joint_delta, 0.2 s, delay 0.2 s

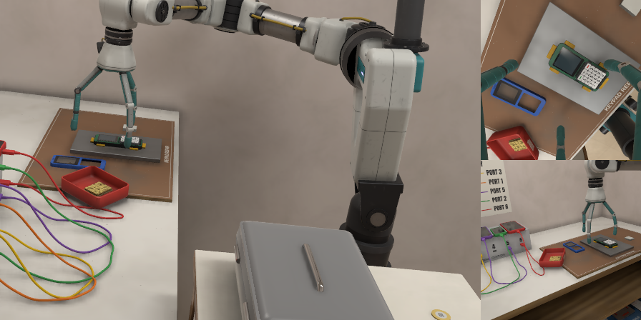R joints 98 34 -86 104 92 -95 -119, 608 -96 68, 0 -1 -100, -99 -16 0, 152, tips 0 -82 200, 71 41 200, -71 41 200. Torso joints 256. Base. Camera 305 1325 597, 0 -93 -36, -99 -6 15

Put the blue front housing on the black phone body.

R497436503421494503490467t500517500i485491500m516491500 B500500500
